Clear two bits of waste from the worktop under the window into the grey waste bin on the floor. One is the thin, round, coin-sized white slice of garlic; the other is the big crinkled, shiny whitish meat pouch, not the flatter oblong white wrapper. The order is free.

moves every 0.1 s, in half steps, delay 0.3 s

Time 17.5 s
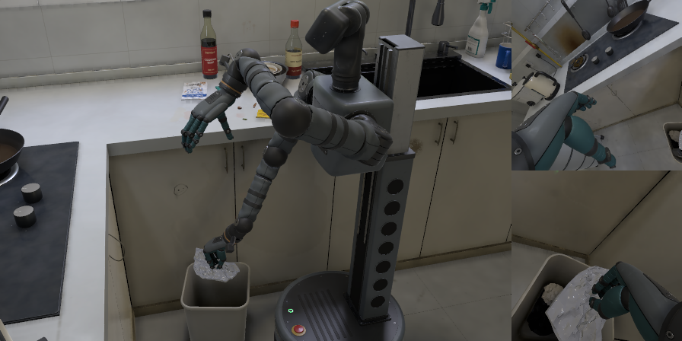C531 R463810599500600500403500524000t515536624i521549625m504547625r487547622l472549609e516706619 L470654539500600500590500544096t515512623i521394624m504394625r487393622l472396602e520613489

R502536499e499538498 L502536499e498540501
R502536499e498538501 L502536499e498540501
R500538500e498540496 L503540501e498542501
R500538500e500540494 L503540501e498542501
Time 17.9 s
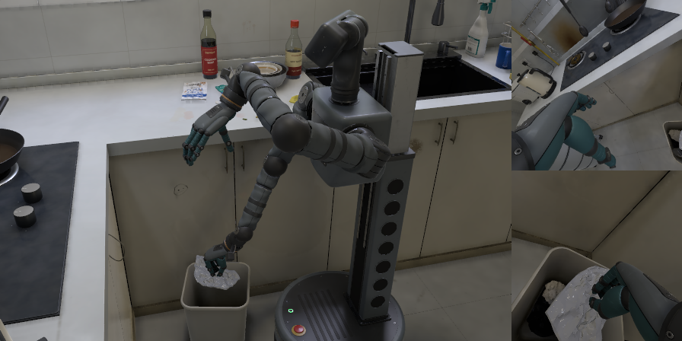C531 R463819599500600499403500524000t515536624i521549625m504547625r487547622l472549609e516715619 L471662539500600500590500544096t515512623i521394624m504394625r487393622l472396602e520622488

R502538499e500540496 L502538499e500540500
R502538499e499540498 L502538499e500540500
R502536499e498540501 L502538499e500540500
R500536500e499538503 L502538499e500540500
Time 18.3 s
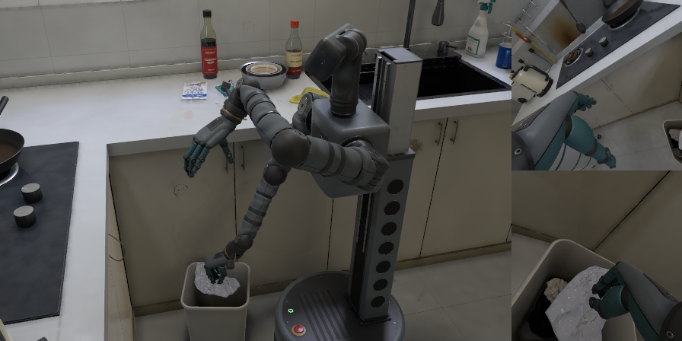C531 R463828599500600499403500524000t515536624i521549625m504547625r487547622l472549609e516724619 L471671539500600500590500544096t515512623i521394624m504394625r487393622l472396602e520631489

R501532502e498538510 L502532499e501540502
R500524500e497534519 L502524499e501534502
R500516500e498524512 L503516501e501524502
R503508501 L503508501
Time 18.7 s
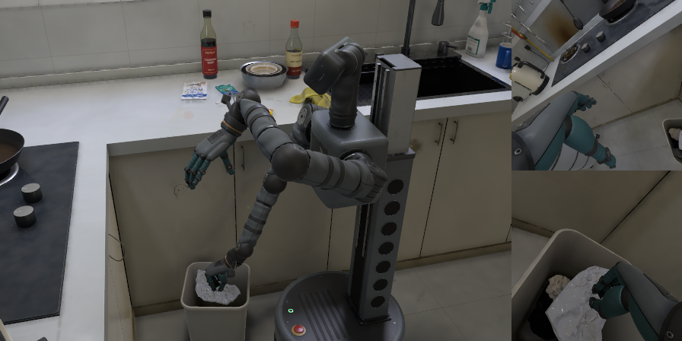C531 R463836599500600499403500524000t515536624i521549625m504547625r487547622l472549609e516733619 L470680539500600500590500544096t515512623i521394624m504394625r487393622l472396602e520640489

hold
hold
hold
L502502499
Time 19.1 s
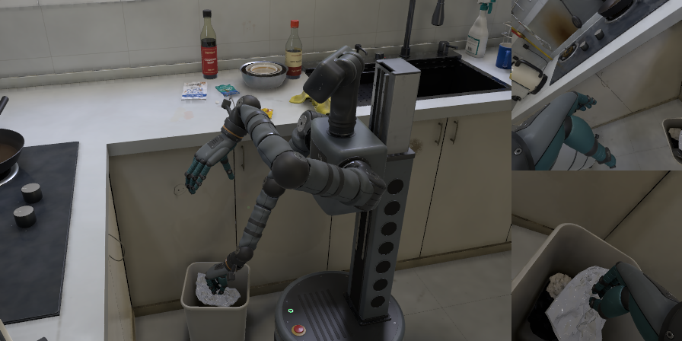C531 R463839599500600499403500524000t515536624i521549625m504547625r487547622l472549609e516738622 L470682539500600500590500544096t515512623i521394624m504394625r487393622l472396602e520645489

hold
Rt501513495i500493497m500498498r500503500l500502500
Rt501501499i501506501m499511500r500508500l498510501
Rt500487500i500521501m500523500r498527502l499522501
Rt500482501i500525500m500526500r499529501l500523500
Rt499483501r501519499
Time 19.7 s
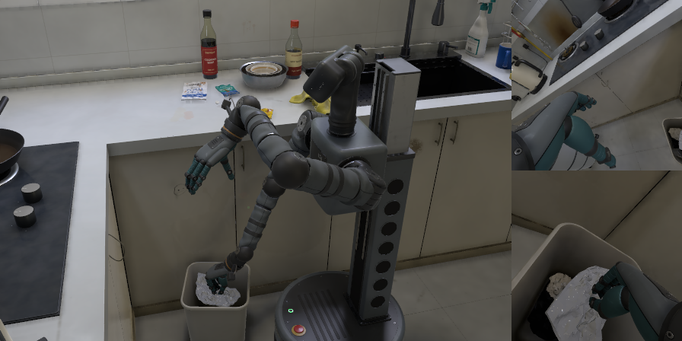C531 R463839599500600499403500524000t515536624i521549625m504547625r487547622l472550609e516738622 L470683539500600500590500544096t515512623i521394624m504394625r487393622l472396602e520645489

Rm500509500l501508499
Rt500497500i500503500r501500499l501504499
hold
hold
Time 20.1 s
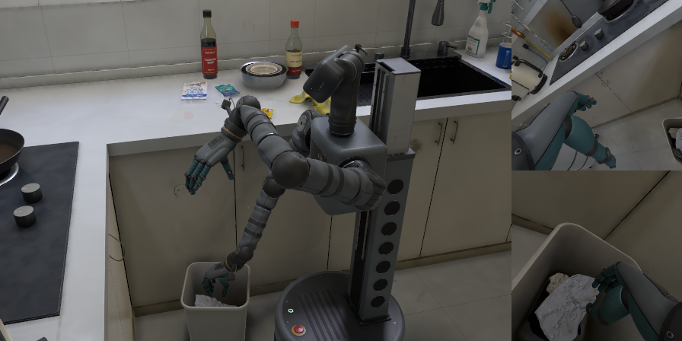C531 R463839599500600499403500524036t515521624i521572625m504572625r487576623l471573610e516738622 L470683539500600500590500544096t515512623i521394624m504394625r487393622l472396602e520645489

hold
hold
hold
hold
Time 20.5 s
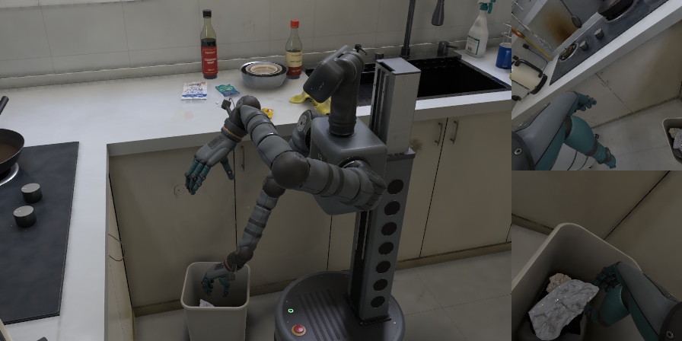C531 R463839599500600499403500524042t515518624i521575625m504575625r488576622l472577609e516738622 L470683539500600500590500544096t515512623i521394624m504394625r487393622l472396602e520645489

hold
R498500501
hold
hold
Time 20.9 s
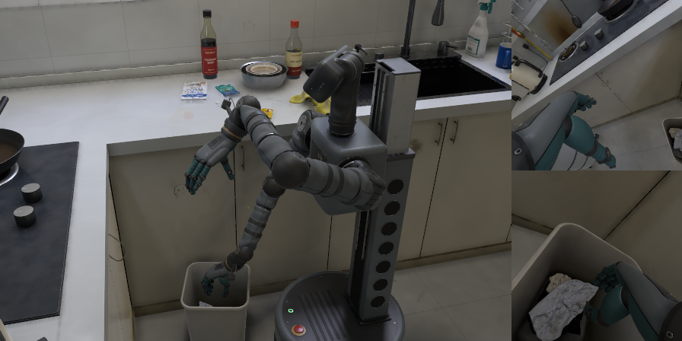C531 R463839599500600499403500524042t515518624i521575625m504575625r488576622l472577609e516738622 L470683539500600500590500544096t515512623i521394624m504394625r487393622l472396602e520645489

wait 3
R500496500 L502498499
R500490500e498492496 L502492499e500494500
R501482502e500482496 L502480499e500484500
R502472499e500472496 L502472499e498474501
